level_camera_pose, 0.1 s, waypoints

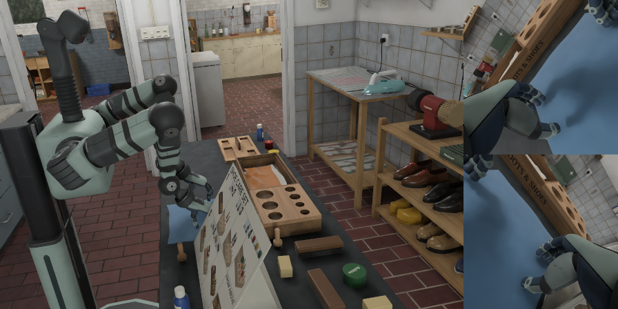R -145 702 1076, 0 100 0, 99 -1 17, 44, tips 13 11 104, 18 68 105, 3 68 105, -10 68 102. L -173 701 1251, 1 100 0, -99 1 -16, 44, tips 12 -11 104, 17 -67 105, 3 -67 105, -11 -68 103. Base. Camera 728, -3 39 92, 100 8 0
R464676519500600500599499517044t500500500i500500500m500500500r500500500 L457675563501600500401501484044t500500500i500500500m500500500r500500500 B500500500

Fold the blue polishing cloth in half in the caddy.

R464676519499600500599501516044i500499500m500499500 L457676563501600500401501484044t500499500i500501500
